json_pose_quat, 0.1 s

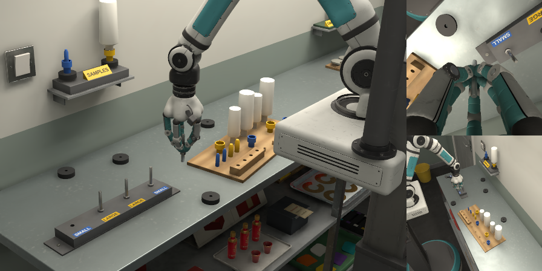R 476 163 147, 0 -1 -100, 100 0 0, 1, tips 0 -9 146, 9 -3 147, 5 7 146, -5 6 148, -8 -2 147. Base. Camera -490 1265 865, 57 -70 -42, -76 -64 4
{"arm": {"position": [0.476, 0.163, 0.147], "rotation": [0.002, 0.707, 0.707, -0.003], "gripper": 0.001, "thumb": [0.000, -0.009, 0.146], "index": [0.009, -0.003, 0.147], "middle": [0.005, 0.007, 0.146], "ring": [-0.005, 0.006, 0.148], "little": [-0.008, -0.002, 0.147]}, "base": [0.000, 0.000, 0.000]}

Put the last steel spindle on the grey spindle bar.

{"arm": {"position": [0.485, 0.215, 0.147], "rotation": [0.000, 0.707, 0.707, 0.000], "gripper": 0.022, "thumb": [0.000, 0.012, 0.132], "index": [-0.019, 0.006, 0.124], "middle": [-0.012, -0.016, 0.125], "ring": [0.015, -0.020, 0.122], "little": [0.021, 0.005, 0.123]}}
